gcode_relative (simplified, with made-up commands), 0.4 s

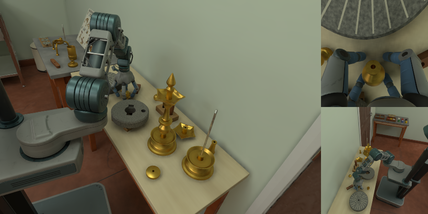R 456 376 21, 1 -3 -100, 93 -37 2, 63, tips 0 -41 157, 40 0 157, 0 41 158, -40 0 157. Base. Camera 178 -577 698, 38 70 -61, 90 -42 10

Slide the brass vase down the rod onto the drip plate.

G91 G1 X-0.2 Y0.6 Z-0.3 A0.0 B0.0 C0.0 S53.5
M100 (thumb) 0.0 4.6 0.1
M100 (index) -4.7 0.0 0.3
M100 (middle) 0.0 -4.8 -0.3
M100 (ring) 5.4 0.0 -0.1
